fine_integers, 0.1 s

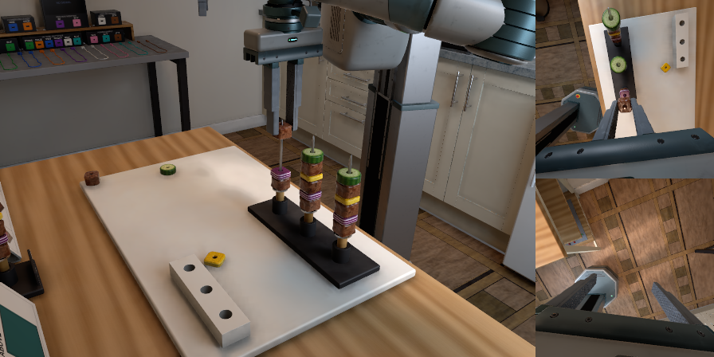R 450 -368 294, 0 0 -100, -14 -99 0, 128. L 397 522 207, 0 0 -100, 94 35 0, 30. Base. Camera 591 1272 496, -20 -87 -46, -98 21 1
44952,-36838,29389,-31332,2132,43,12800,39681,52231,20726,-17871,-25774,3,2956,0,0,0

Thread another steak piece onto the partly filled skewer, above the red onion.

44950,-36828,29394,-31326,2131,49,12800,39662,52214,15522,-17894,-25776,6,2746,5,-6,-3
